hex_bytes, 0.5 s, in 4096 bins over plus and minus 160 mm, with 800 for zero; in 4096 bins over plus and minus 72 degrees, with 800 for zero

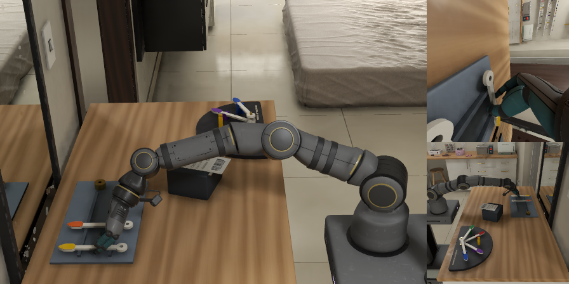R -291 988 1234, -63 78 2, -2 0 -100, 9, tips 12 24 104, 12 55 105, 6 37 62. Base. Camera 1852, -2 50 86, 100 3 0

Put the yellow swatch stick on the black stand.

800800800800800800FFF80185180080F7A2802800800800800800800
